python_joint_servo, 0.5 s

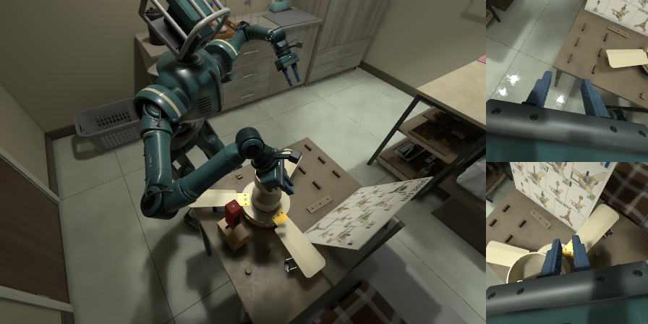R joints 67 52 -38 107 -112 91 21, 542 -260 1060, 58 20 -79, 34 -94 2, 18. L joints 85 101 -62 137 -86 64 20, 378 326 1055, 63 -23 -74, -34 -94 0, 48. Torso joints 340. Base. Camera 559 -655 1607, -25 59 -77, 90 44 4
right.servo_j([1.174, 0.916, -0.672, 1.874, -1.947, 1.586, 0.373])
right.gripper.move(0.018)
left.servo_j([1.476, 1.768, -1.083, 2.390, -1.502, 1.124, 0.348])
left.gripper.move(0.048)
torso.move(0.340)
base.move(0.000, 0.000, 0.000)

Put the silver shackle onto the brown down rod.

right.servo_j([1.079, 0.974, -0.654, 1.827, -1.913, 1.472, 0.224])
right.gripper.move(0.052)
left.servo_j([1.479, 1.618, -1.037, 2.282, -1.506, 1.179, 0.344])
left.gripper.move(0.040)
